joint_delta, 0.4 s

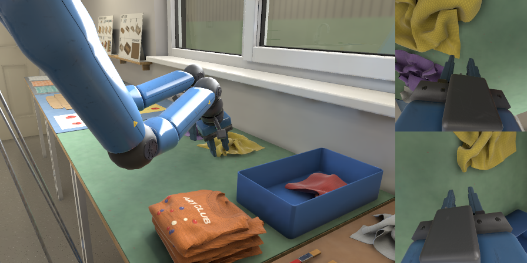R joints -28 25 82 1 -82 -52, 601 64 839, 36 20 -91, 93 -20 32, 33. L joints 2 30 74 -1 -100 -82, 629 238 828, 8 2 -100, -98 -17 -9, 33. Torso joints 638. Base. Camera 41 -688 1209, 51 80 -32, 84 -54 0

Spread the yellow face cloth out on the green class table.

R482591357505508510500 L499534424502526493500 B500500500
